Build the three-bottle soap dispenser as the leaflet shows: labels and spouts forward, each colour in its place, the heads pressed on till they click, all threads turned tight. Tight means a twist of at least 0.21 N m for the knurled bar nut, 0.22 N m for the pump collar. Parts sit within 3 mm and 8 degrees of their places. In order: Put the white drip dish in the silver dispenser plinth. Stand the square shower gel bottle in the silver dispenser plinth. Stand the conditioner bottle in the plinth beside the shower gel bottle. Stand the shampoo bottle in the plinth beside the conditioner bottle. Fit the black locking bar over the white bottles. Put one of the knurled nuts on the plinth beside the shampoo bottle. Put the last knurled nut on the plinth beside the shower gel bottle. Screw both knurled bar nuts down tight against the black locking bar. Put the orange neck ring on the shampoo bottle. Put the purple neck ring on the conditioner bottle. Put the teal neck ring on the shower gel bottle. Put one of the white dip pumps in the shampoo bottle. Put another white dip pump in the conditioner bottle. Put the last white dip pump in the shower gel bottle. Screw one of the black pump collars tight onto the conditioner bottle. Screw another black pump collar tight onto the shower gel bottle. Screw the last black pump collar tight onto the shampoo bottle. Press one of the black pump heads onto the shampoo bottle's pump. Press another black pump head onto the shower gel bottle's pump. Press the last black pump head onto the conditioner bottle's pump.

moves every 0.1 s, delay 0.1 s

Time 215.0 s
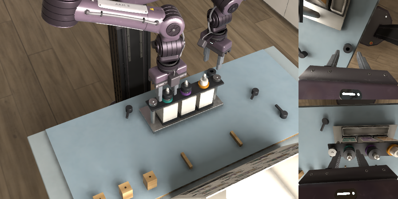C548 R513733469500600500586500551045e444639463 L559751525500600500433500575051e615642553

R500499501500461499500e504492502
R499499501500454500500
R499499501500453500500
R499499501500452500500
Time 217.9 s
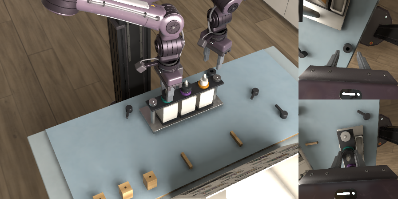C548 R513733469500600501472499596034e446633464 L559751525500600500433500575051e615643553

hold
hold
R500499500500511500500
R499499500500522500500e501503499
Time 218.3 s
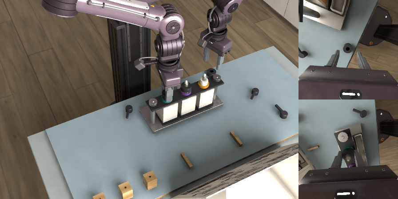C548 R513733469500600501477499597034e446633464 L559751525500600500433500575051e615643553

R499500500499525500500
R499500500499526500500
R499499500499526500500
R499500500499527500500
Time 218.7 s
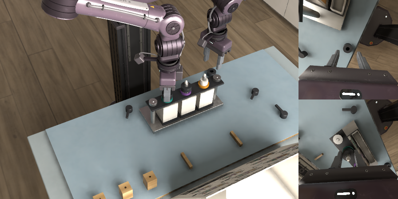C548 R513733470500600501515499599035e445635463 L559751525500600500433501575051e615642553

R500500500499527500500e503502500
R500500499500526500500
R499500499500520500500
R499500499499514500500
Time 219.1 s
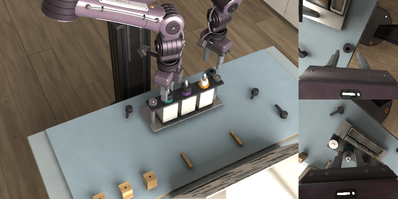C548 R513733470500600501549499587034e445637463 L559751525500600500433500575051e615643553

R499500500500495500500
hold
hold
hold
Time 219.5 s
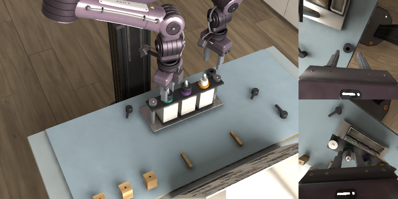C548 R514733469500600501548499588034e445637463 L559751525500600500433500575051e615643553

hold
R498500501500507500500 L500511500500501500500
R498500501500514500500 L500521500e501520498
R498500501500511500500 L500522500e502525500
R499500500500506500500 L500518501
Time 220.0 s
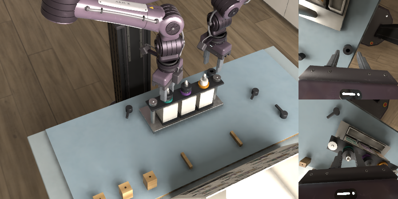C548 R513733470500600501557499582034e444638463 L559757525500600500434500575051e615649552

L500514501
L500511501
L499506500
hold
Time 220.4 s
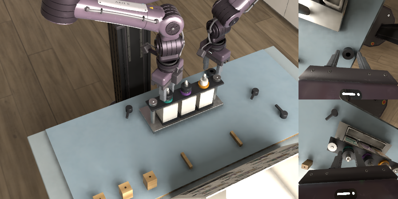C548 R513733470500600501558499581034e444638463 L559763525500600500434500575051e615653552

hold
R499500500500502500513 L499499500500500500471
hold
hold
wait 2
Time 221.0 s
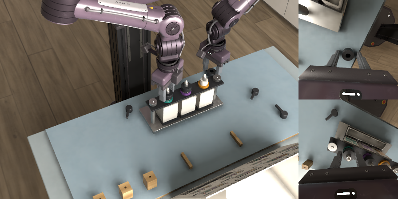C548 R513733469500600501559499581047e444638463 L559763525500600500434500575040e615653552

hold
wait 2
R500499501 L500500501
hold
hold
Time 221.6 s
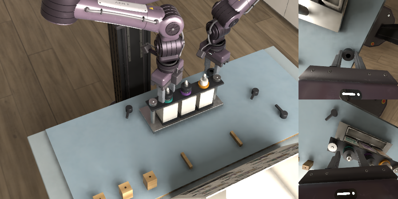C548 R513733470500600501560499580047e444638463 L559763525500600500434500575033e615653552

R499480501500499500500e501482504 L497483493500491500500
R497464502500495500500e497468508 L494467485500481500500
R490474504499483500500e492476507 L491461479500475500500
R481494507500471500500 L489462474500472500500
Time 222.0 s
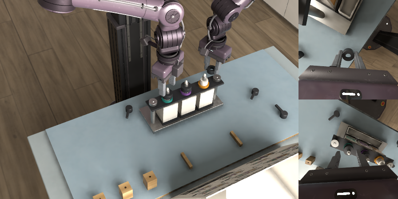C548 R512723470500600500550500587047e442628465 L557752519500600500418500557033e614648550

R478504507500466500500 L488463469500471500500
R478508506500465500500 L488463468500471500500e487482483
R479510506500465500500 L488463469500470500500e483471482
R479511507500465500497 L489464469500470500500e478464482
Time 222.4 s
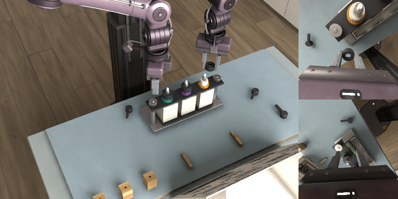C548 R502727473500600501499499600047e435628466 L552736505500600500401500515033e608638544

R479510508500464499500 L489464469500471500500e478469484
R480510508499464499500 L488465469500471500500e478472486
R480512507499465500500 L489468471500472500500e477475487
R480513507500465500500 L490474473500476500500e478478489
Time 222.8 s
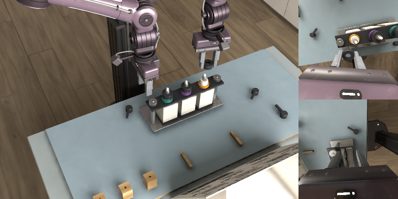C548 R493732476500600500447500585044e428629468 L547721491500600500404500472033e598625538

R481513507500465500500e485512501 L494489481500484500500e484490490
R483513507499465500500e485516500 L497503490499491500500e491502492
R484515507499465500500e485520501 L499506497499496500500
R485516506500464500500e486519501
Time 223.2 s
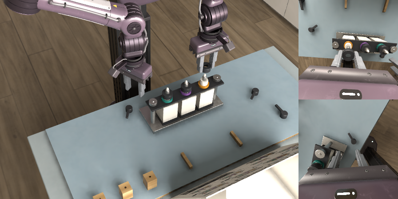C548 R485738478500600500411500546044e420635469 L545719485500600500410500456033e594623535

R487518505500464500497e489520501
R489520504499466500500e493518500
R492522503499471500500e496520499
R497521502500478500497e502517497
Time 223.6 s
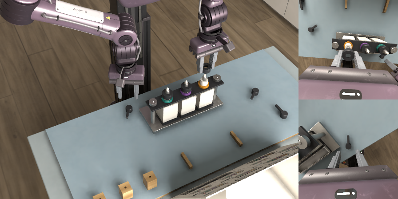C548 R480747479500600500400500497044e416644469 L545719485500600499410500456033e594623535

R499514502500488500497e503511498
hold
hold
hold
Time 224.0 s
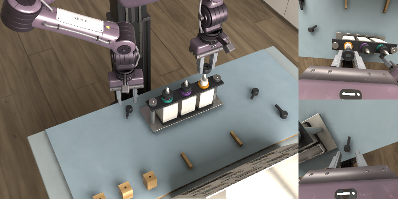C548 R480751479500600500401500487041e416646469 L545719485500600500410500456033e594623535

hold
hold
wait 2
R501499502
R502499502
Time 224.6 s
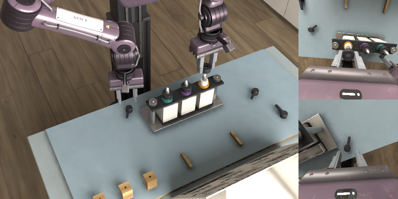C548 R480751479500600500401500487041e416646468 L545719485500600500410500456033e594623535

L501499502
hold
hold
hold
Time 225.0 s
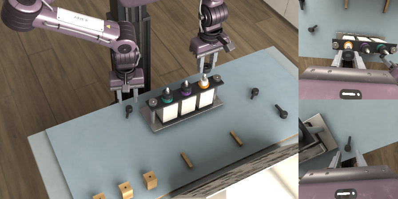C548 R481751480500600500401500487041e417646468 L545719485500600500410500456033e594623535

L500507501
L500515501
L500515501
L500512501
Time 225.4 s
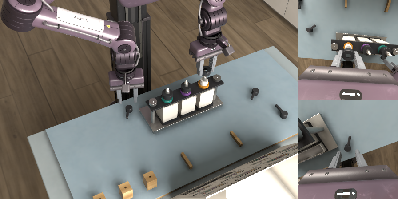C548 R481751480500600500401500487041e417646468 L545724485500600500410500456033e594626533

L501509501
L501508502
L500509502
L500511501
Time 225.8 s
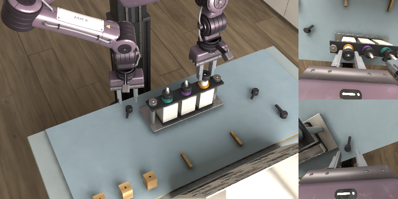C548 R481751480500600500401500487041e417646468 L545728485500600500410500456033e594628532

L500511501
L500509502
hold
L500502502
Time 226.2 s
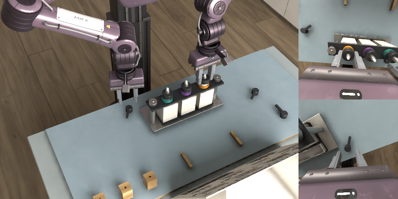C548 R481751480500600500401500487041e417646468 L545731485500600500410500456033e594630531

hold
hold
L500502502500522500500
L500502502500545500500e492489498
L500502502500553500500
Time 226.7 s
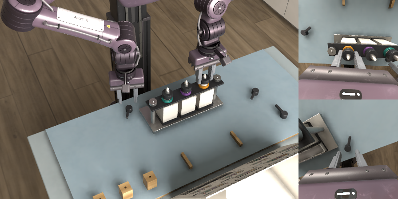C548 R481751480500600500401500487041e417646468 L545732485500600500403500477033e592627531

L500502502500554500500
L500502502501554500500
L500502502501554500500e488487498
L500502502500554500500
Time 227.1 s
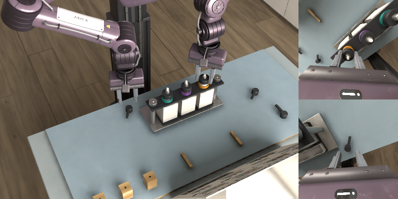C548 R481751480500600500401500487041e417646468 L545732485500600500416500555033e588621531

L500502502500554500500
L500502502500554500500
L500502502500554500500e492494498
L500502502500555500500e495498498
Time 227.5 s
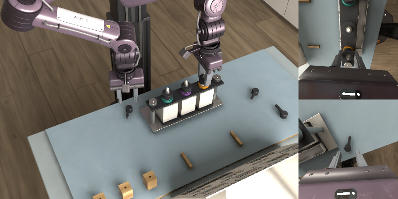C548 R481751480500600500401500487041e417646468 L545732485500600500482500598033e584617531

L500502502500554500500e498502498
L500502502500554500500
L500502503500551500511
L500502503500532500500
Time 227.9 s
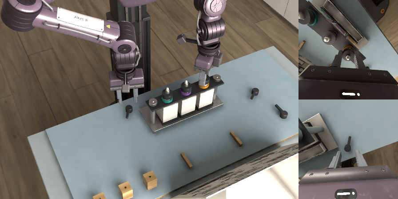C548 R481751480500600500401500487041e417646468 L545732485500600500559500581033e582614531

hold
L500502502
R501499502
hold
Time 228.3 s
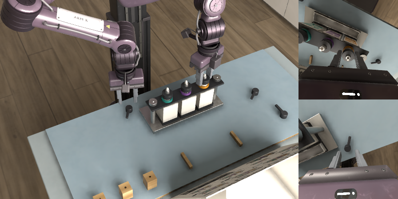C548 R481751480500600500401500487041e417646468 L545733485500600500573500569044e581614531

L500499502500497500500
L500499502500477500500
L501499501500456500500
L501499501500448500500
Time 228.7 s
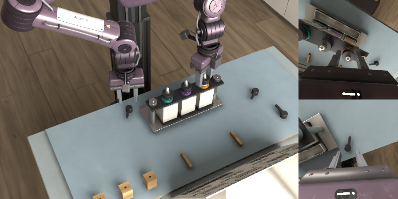C548 R481751480500600500401500487041e417646468 L545732485500600500554500584044e584616531

L501500502500446500500
L500500502500446500500
L500499501500446500500
L500499501499446500500
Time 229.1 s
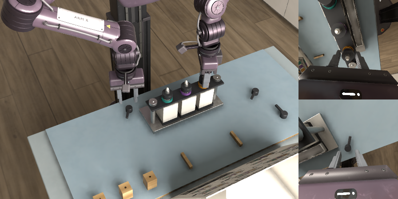C548 R481751480500600500401500487041e417646468 L545732485500600501475499597044e589623531

L500499502499446500500e507513499
L501500502500446500500
L501500501500446500500
L500500501500446500500
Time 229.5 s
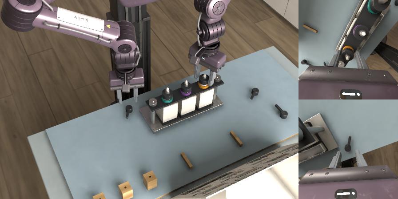C548 R481751480500600500401500487041e417646468 L545732485500600500412500547044e593629531

L500499502500446500500
L501499502500446500500e503511499
L500499502500446500500
L500499501500445500500e501507499
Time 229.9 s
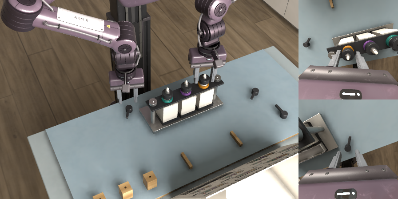C548 R481751480500600500401500487041e417646468 L545732485500600500406500467044e596635531

L501500501500446500500e499502499
L501499501500446500500e499501499
L500499502500446500500e497499498
L500500502500445500500
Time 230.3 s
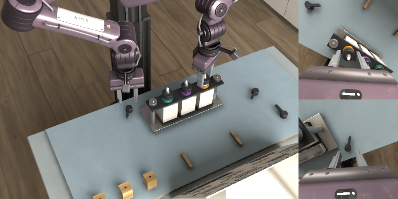C548 R481751480500600500401500487041e417646468 L545732485500600500460500408044e596635531

L500500501500446500500e499500499
L501499501500446500500e498498499
L500498501500446500500e497496499
L500500502500446500500e499501499
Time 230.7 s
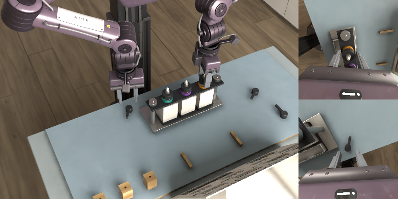C548 R481751480500600500401500487041e417646468 L545732485500600500541500409044e596635531

L500499502500445500500e499501499
L501499502500445500500e499500499
L501500501500446500500
L500500501500446500500
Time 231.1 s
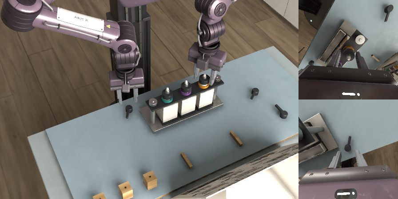C548 R481751480500600500401500487041e417646468 L545732485500600500595500469044e596636531

L500499502500450500500e503510500
L501499502500469500500
hold
hold
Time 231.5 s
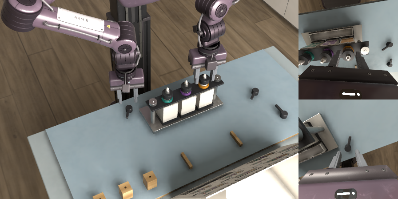C548 R481751480500600500401500487041e417646468 L545732485500600500596500527044e597639531

L500500501500500500478
hold
hold
L500499502
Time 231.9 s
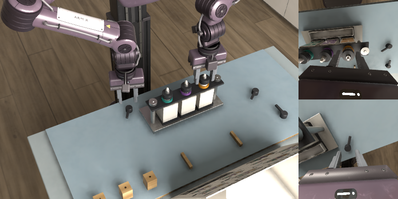C548 R481751480500600500401500487041e417646468 L545732485500600501596500527034e597639531

hold
hold
hold
hold
L500499501500523501500
